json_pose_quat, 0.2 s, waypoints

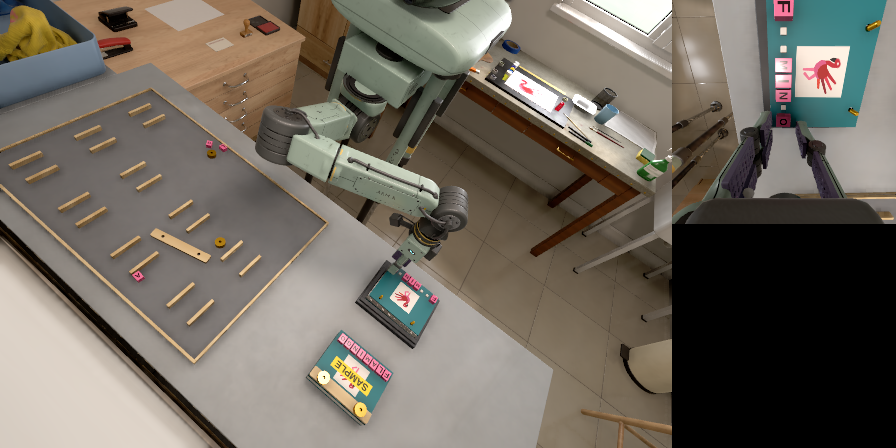R 473 342 859, 0 -1 -100, 100 -4 0, 30. Base. Camera 990 278 1554, -58 -14 -80, -56 79 26
{"arm": {"position": [0.473, 0.342, 0.859], "rotation": [0.002, 0.720, 0.694, -0.003], "gripper": 0.030}, "base": [0.000, 0.000, 0.000]}

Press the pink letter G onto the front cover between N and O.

{"arm": {"position": [0.475, 0.305, 0.874], "rotation": [0.000, 0.708, 0.707, -0.004]}}
